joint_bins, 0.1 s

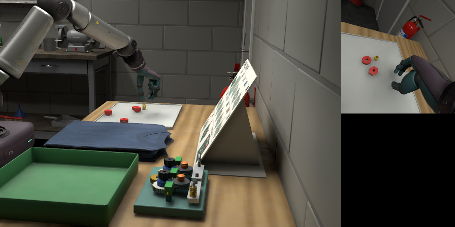R joints -35 39 24 77 -31 32 22, 459 507 86, 0 0 -100, 66 75 -1, 24, tips 15 27 125, 24 66 126, 6 67 126, -10 40 66, -21 39 60. Torso joints 566. Base. Camera 733 -1094 412, -11 97 -24, 99 11 2

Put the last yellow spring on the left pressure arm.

124 137 132 117 128 130 120 65 128 128 128 128 128 128 128 128 128 128 128 128 128 128 128 128 128 128 128
